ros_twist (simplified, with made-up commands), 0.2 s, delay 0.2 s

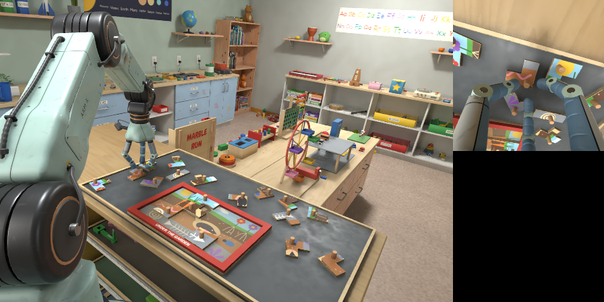R 368 -487 55, 0 0 -100, -26 -96 0, 34, tips 0 -25 147, 22 12 147, -22 12 146. Base. Camera -388 97 511, 53 -76 -39, -80 -60 8

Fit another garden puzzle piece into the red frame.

twist: {linear: {x: -0.001, y: 0.007, z: -0.043}, angular: {x: 0.00, y: 0.00, z: 0.00}}
gripper: {position: 0.009}
thumb: {thumb_x: 0.000, thumb_y: 0.005, thumb_z: 0.000}
index: {index_x: -0.005, index_y: -0.002, index_z: 0.001}
middle: {middle_x: 0.005, middle_y: -0.002, middle_z: 0.000}
cmd_vel: {linear: {x: 0.000, y: 0.000}, angular: {z: 0.00}}
